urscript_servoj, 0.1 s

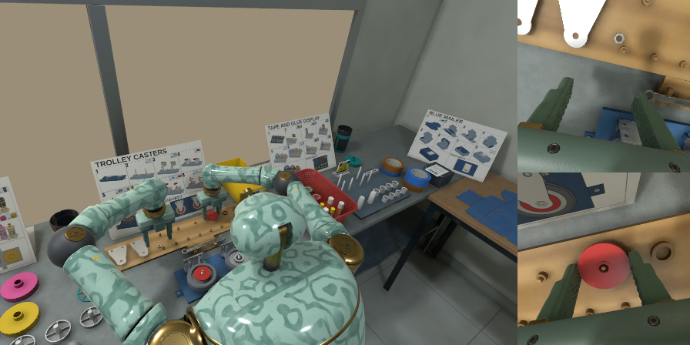R joints 113 13 -111 58 133 -92 70, 656 -117 29, 1 0 -100, -1 -100 0, 53. L joints 127 27 -112 91 139 -94 86, 559 132 104, -2 0 -100, -1 -100 0, 65. Torso joints 190. Base. Camera -184 315 926, 64 -50 -58, -55 -83 10
servoj([1.9660, 0.2271, -1.9459, 1.0188, 2.3273, -1.5979, 1.2215]) # right
rq_move(132) # right
servoj([2.2182, 0.4692, -1.9629, 1.5908, 2.4178, -1.6439, 1.4990]) # left
rq_move(105) # left
set_torso([0.190])
set_base([0.000, 0.000, 0.0000])

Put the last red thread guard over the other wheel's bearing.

servoj([1.9655, 0.2264, -1.9456, 1.0170, 2.3283, -1.5989, 1.2208]) # right
rq_move(155) # right
servoj([2.1544, 0.4438, -1.9486, 1.3878, 2.4137, -1.6892, 1.3632]) # left
set_base([0.000, 0.000, -0.0002])
